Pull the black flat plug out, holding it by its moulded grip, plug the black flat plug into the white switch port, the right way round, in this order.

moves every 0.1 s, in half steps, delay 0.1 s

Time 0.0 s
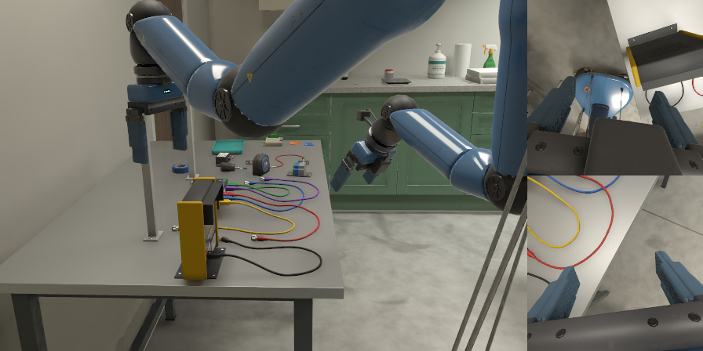C518 R551597541467581548584502555094e599565440 L453560476500600500553500585094e497526414

hold
B500499505
B499497517
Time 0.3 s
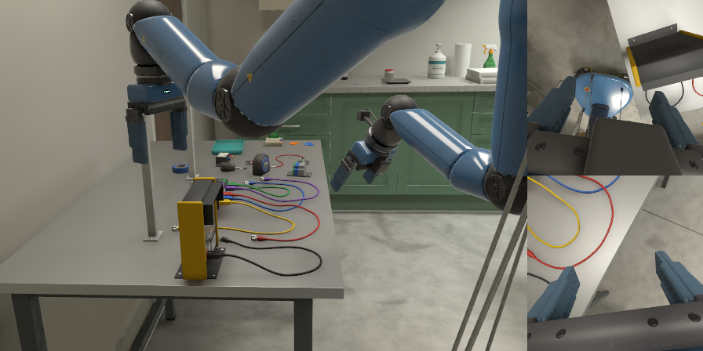C518 R550597541466581548583502555094e599565440 L452560475500600500552500585094e497526414

B499493532
B499490545
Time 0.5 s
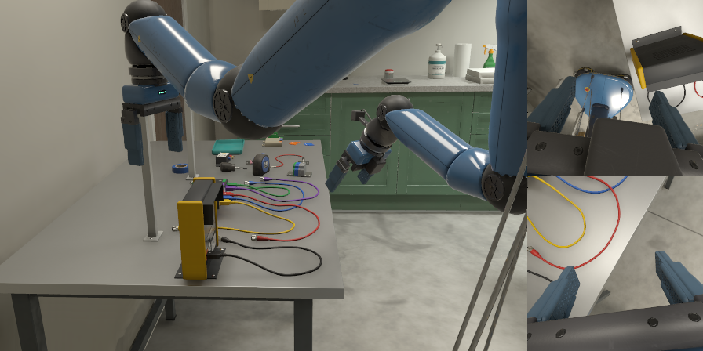C518 R544597540464581546581502559094e598565442 L449560470500600500548500588094e497526411

B498488557
B498487564
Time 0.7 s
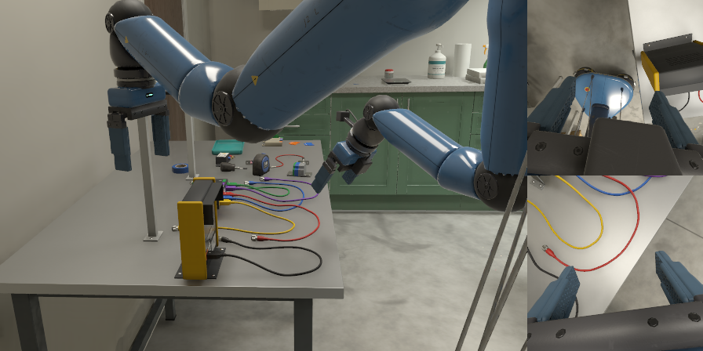C518 R533597538460581543575502566094e595565445 L444560460500600500541500591094e497526405

B498486567
B498486566
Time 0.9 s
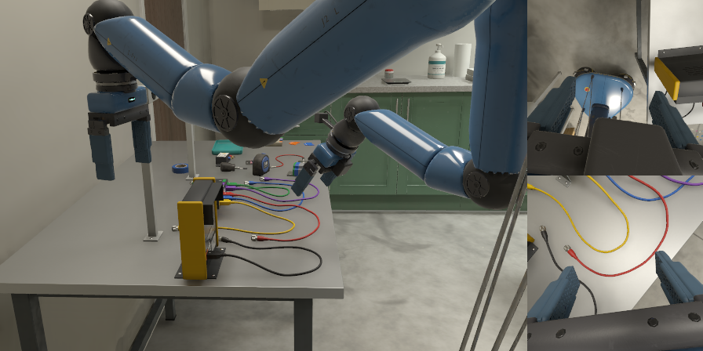C518 R520597534456581539568502573094e591565448 L440560447500600500531500595094e498526398

B498487561
B499489552
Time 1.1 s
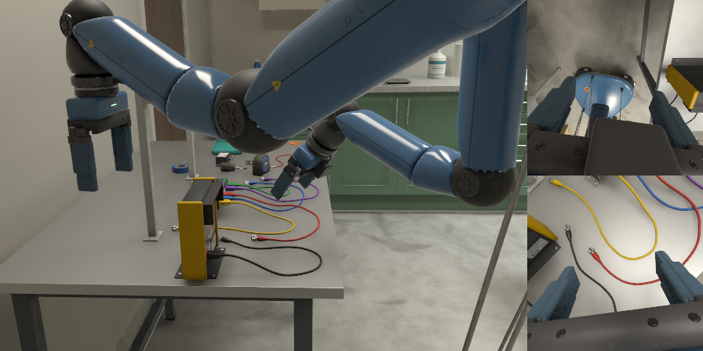C518 R508597530453581535561502579094e587565450 L437560435500600500522500598094e499526392

B499492539
R500500500 B499496523
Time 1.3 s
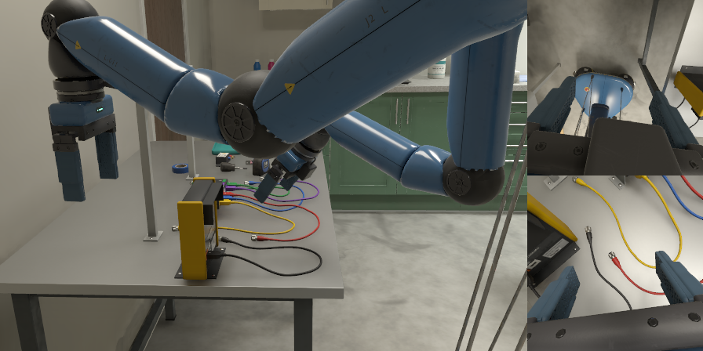C518 R500597526451581531556502583094e584565452 L435560427500600500515500599094e500526388

hold
hold
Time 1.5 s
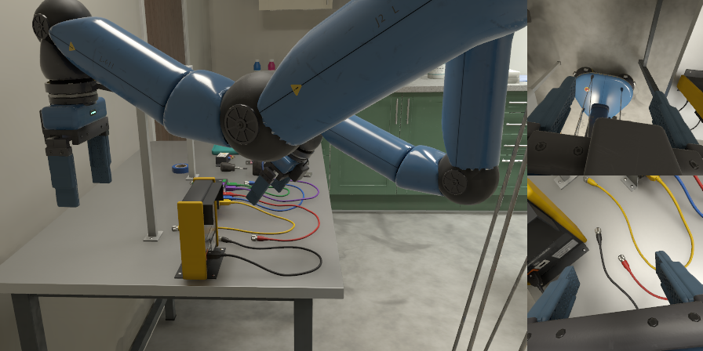C518 R498597525450581531554502584094e584565452 L435560425500600500514500599094e501526386

hold
hold
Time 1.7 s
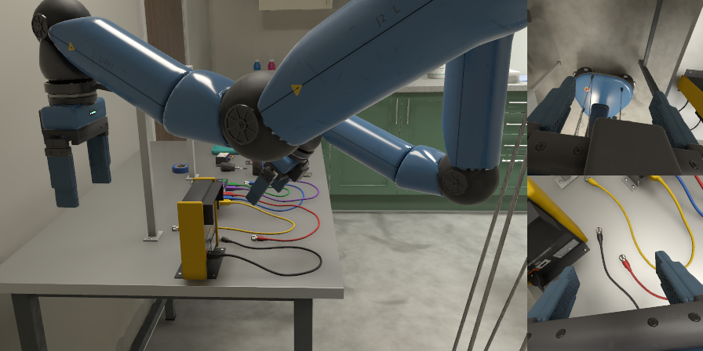C518 R498597525450581531554502584094e584565452 L435560425500600500514500599094e501526386

hold
R493488480500492500460
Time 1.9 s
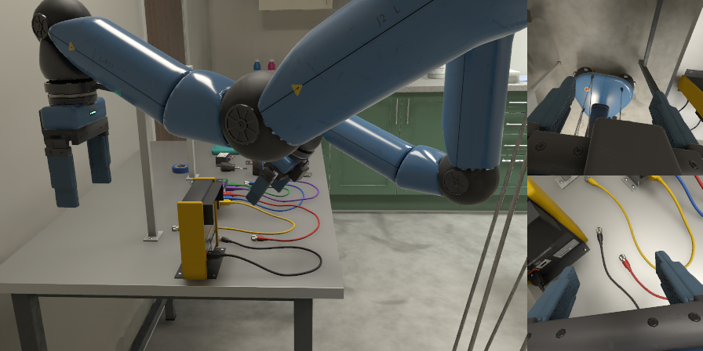C518 R499597525450581531554502584094e584565452 L435560425500600500514500599094e501526386

R484476457499484497460
R479464438499476497460
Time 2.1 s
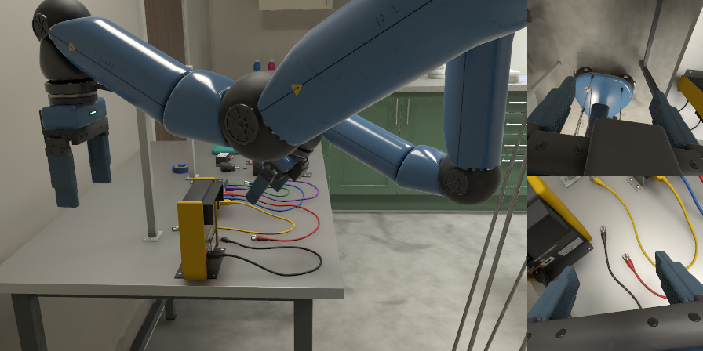C518 R497595520449582527549502587094e584565451 L435560425500600500514500599094e501526387

R473456425499468497500
R469452419499466497500
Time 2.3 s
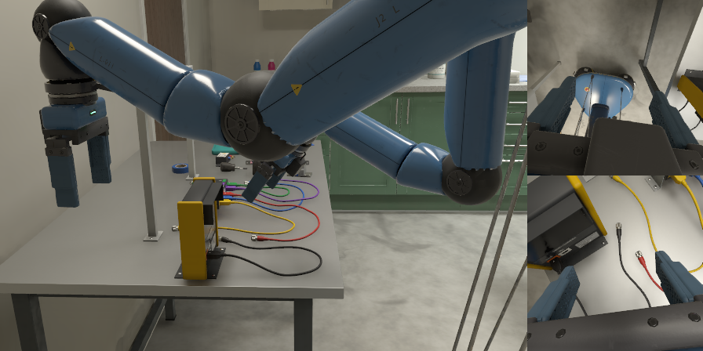C518 R494590512447582521539501592083e585565451 L435560425500600500514500599094e501526387

R469450419499464497460
R472454423500466496474
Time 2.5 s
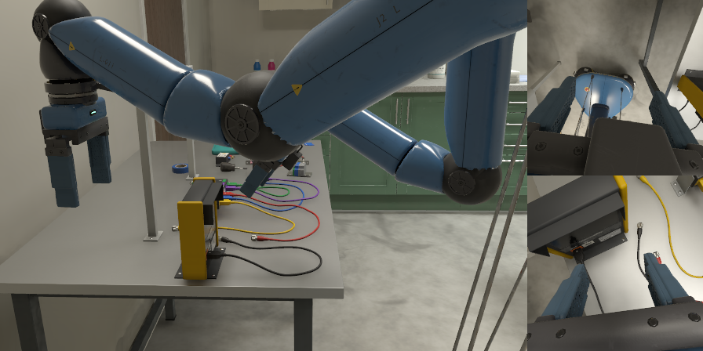C518 R491584503446583514526501596054e584565452 L435560425500600500514500599094e501526387

R474460430499470497500
R480470447499476497500
